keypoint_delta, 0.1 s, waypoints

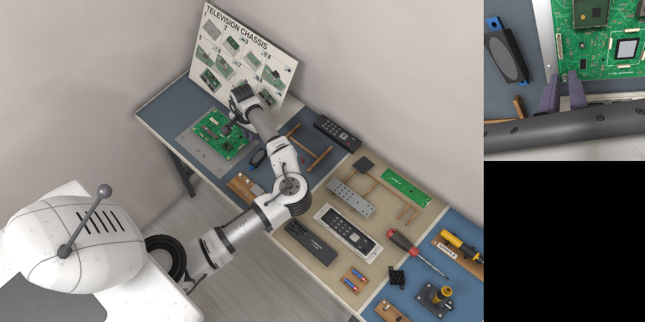R -101 1253 795, 0 100 0, -80 0 60, 14. Base. Camera 1282, -9 87 49, 99 10 0

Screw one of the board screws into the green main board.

R500500500501500523497500478 B500501500
